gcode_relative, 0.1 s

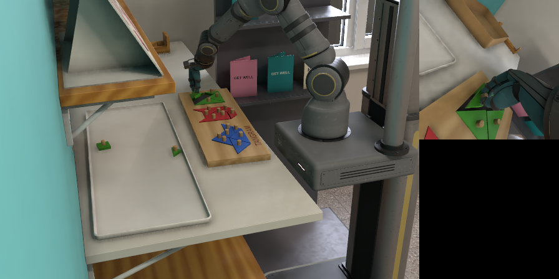R 333 -424 63, 0 0 -100, 11 -99 0, 6, tips 12 31 104, 20 50 105, 5 49 106. Base. Camera 729 1294 736, -22 -87 -44, -96 26 -3

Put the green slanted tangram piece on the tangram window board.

G91 G1 X-0.1 Y1.5 Z-1.2 A-0.9 B0.5 C-1.2 S2.7
